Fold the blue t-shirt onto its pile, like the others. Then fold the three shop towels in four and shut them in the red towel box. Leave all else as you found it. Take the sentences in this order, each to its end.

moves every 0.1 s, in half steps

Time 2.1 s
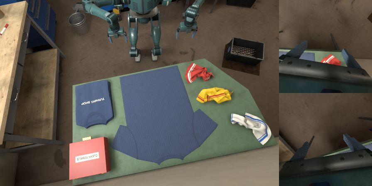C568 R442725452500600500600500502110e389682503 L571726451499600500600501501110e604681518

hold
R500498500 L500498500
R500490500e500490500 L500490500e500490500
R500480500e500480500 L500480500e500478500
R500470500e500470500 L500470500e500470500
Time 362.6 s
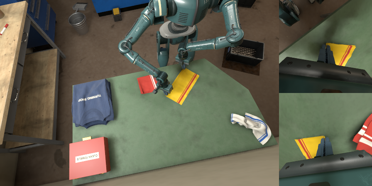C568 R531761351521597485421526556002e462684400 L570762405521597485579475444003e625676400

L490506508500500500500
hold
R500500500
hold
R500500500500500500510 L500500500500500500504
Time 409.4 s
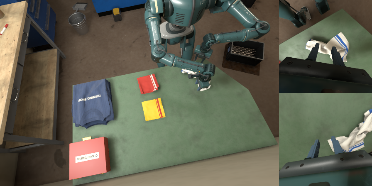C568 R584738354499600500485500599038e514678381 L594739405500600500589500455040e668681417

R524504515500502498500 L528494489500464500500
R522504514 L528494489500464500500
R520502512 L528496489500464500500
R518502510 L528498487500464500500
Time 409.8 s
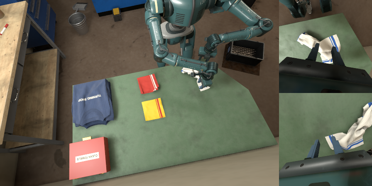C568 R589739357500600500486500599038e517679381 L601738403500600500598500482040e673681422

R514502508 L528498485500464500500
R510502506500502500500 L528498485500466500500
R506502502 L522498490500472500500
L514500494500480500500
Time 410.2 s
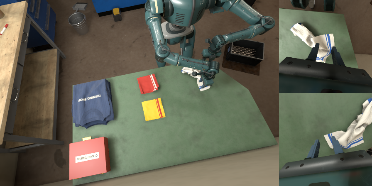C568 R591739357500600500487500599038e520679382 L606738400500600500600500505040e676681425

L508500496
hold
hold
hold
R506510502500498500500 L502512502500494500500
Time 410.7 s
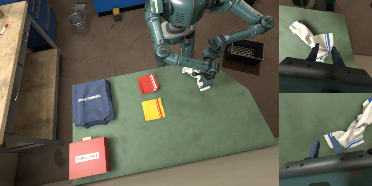C568 R591739357500600500487500599038e520679382 L607738400500600500600500507040e677681426

R512524506500494500500 L506526506500488500500
R520538508500492502500 L512542510500482500500
R526546507500490500500 L514552510500478500500
R526548507500488500500 L514552510500476500500
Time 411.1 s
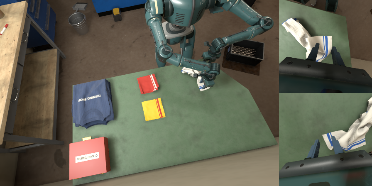C568 R595747359500600501482499598038e525683384 L609746402500600500598500520040e678685429

R520544506498488500500 L512548510500476500500e506516516
R514538504498488500500 L508542506498476500500
R508534502500488500500 L504538504498476500500
R504530502 L502534502500486500500
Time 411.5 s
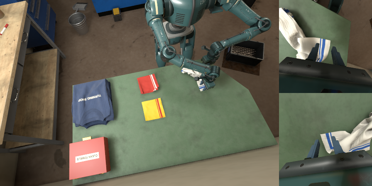C568 R598756360500600500472500596038e529687386 L611756403500600500593500538040e679689432

R502526502e506506504 L500530500
R500524500 L500526500
R498522498 L500524500
R500520500 L500520500
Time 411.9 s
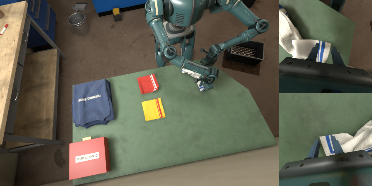C568 R598761360500600500472500596038e531689387 L611762403500600500592500539040e678692433

R500516502 L500516500
R500510500 L500510498
L500506498
R500504500500500500497
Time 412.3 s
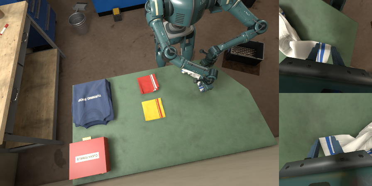C568 R598763360500600500472500596038e531690388 L611765403500600500592500539039e678693433

R500504500500500500496 L500504500500498500497
hold
R500504498500500500503
hold
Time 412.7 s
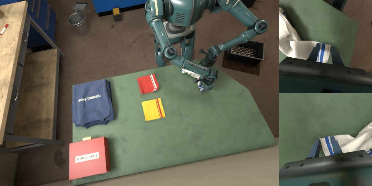C568 R598763360500600501472499596037e531690388 L611765403500600500592500540036e678693433

hold
hold
L502504500500500500503
L502506500500500500503
hold
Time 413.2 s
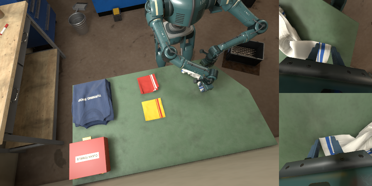C568 R599763360500600501472499596037e532690388 L611765403500600499592501540039e678693433

L500506500502500498497
hold
L500506502500500500490
L502506502
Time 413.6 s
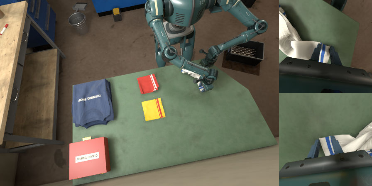C568 R599763360500600501472499596037e532690388 L611765403499600499592501540029e678693433

L502506502502500498509
hold
hold
hold
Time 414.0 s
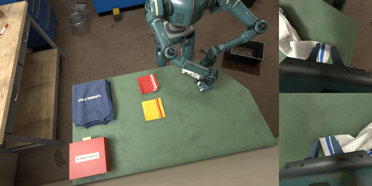C568 R599763360500600501472499596037e532690388 L611765403500600500592500540038e678693433

R498504502498500500492 L500506500500500500492
R498504504498500500490 L498506500500500500490
R498504504500500500490 L498506500502500498490
R498504504500500500490 L496506500502500498490
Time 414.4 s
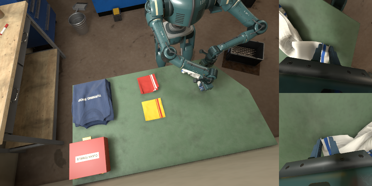C568 R598763361500600500472500596021e531690388 L610765403500600499592501539019e677693433

R498504504 L496506498
R498504504500500500494 L498506498502500500494
R498504504 L496506498
R498504504500500500494 L498506500500500498494
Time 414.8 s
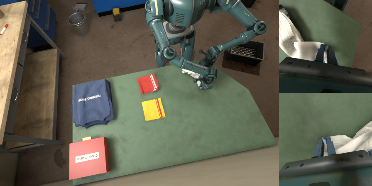C568 R598763362500600500472500596010e530690387 L609765402499600500592501539009e677694432

R498504506500500500494 L496506498500500498494
R496504506 L496506498
hold
hold
hold
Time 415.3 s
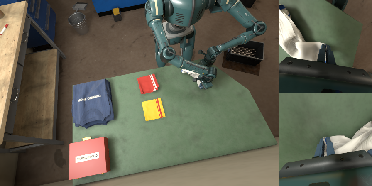C568 R598763362500600500472500596009e529691387 L608765402500600500592500539005e676694431

L500506500500500500490
hold
hold
hold
R498492500500496500500 L502492502500506500500
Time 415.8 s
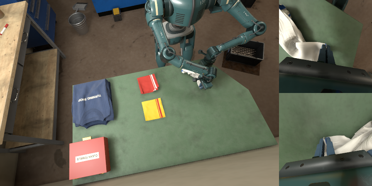C568 R598763362500600500472500596009e529691387 L608765402500600500592500539002e676694431

R498476498500492500500 L504476506500516500500
R496454494500488500500 L506454506500526500500e510468496
R492438492500484500500 L508438506500534500500
R488432490500480500500 L508432506502538500500
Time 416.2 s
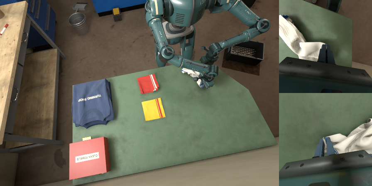C568 R596754361500600500463500593009e526686385 L609756403500600499598501522002e678688431

R488432488500480500500 L506430506502540498500
R484432486500484500500e480460486 L506430504500540498500
R482432488500488500500e480456486 L504432500500538498500
R478430486498492498500 L502432496500538496500
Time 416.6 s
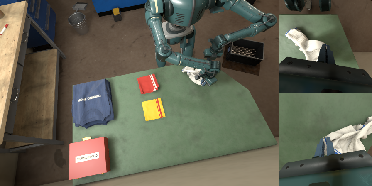C568 R593739359500600500452501588009e521677382 L611740404500600499600500492002e680680430

R472430485498496498500 L502430492500538496500
R464428483498498498500 L502428486500538496500
R462428481498498498500 L504428482498538496500
R458428479498498498500 L504430478498538496500
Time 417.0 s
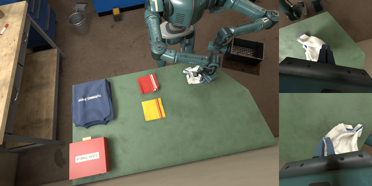C568 R587725356502600498450503586009e513670380 L611726401502600498594497467002e680671428

R454428479498498496500 L505430476500538496500e494456488
R452430479 L505430472500538496500
R451432477498500498500e460462501 L505432470498536496500
R453432475496500498500e462458503 L505432464498536496500
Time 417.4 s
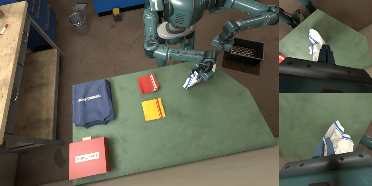C568 R575707351505600496449506586009e503663379 L612708395504600496579494439002e678662425

R453432473496504498500 L503432458498534496500
R449432471496508500500 L501432444498532496500e478456482
R447428467496508498500 L500428428496532496500e472444481
R447432463494508498500 L500432416494532496500e465452477
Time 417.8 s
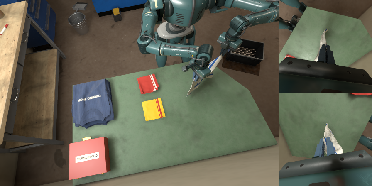C568 R566694345505600493452509587009e495655381 L613695384505600493563492423002e674653422

R449438461494510500500 L498440410494532496500e461452477
R455454461494512500500 L498454406494530496500e457460475
R461468461494514498500 L498466404494530496500e455478471
R465480457494518498500 L498480402494528498500e453490469
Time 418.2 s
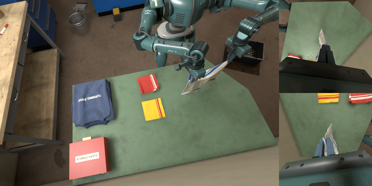C568 R555681337506599488459514590009e491650382 L612682365506599488543487411002e664645416

R469488455494524500500 L498488400492526498500
R475492453494526500500 L496492398492526498500
R479492452494524498500 L496494400492526498500
R485496460494520498500 L498498418492520498500
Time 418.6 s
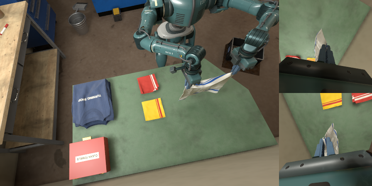C568 R548678326504598482478519596009e492649382 L612679340504598482522482404002e652644409

R491500472496514500500 L499500442494514498500
R498500486498506500500 L499502470
hold
hold
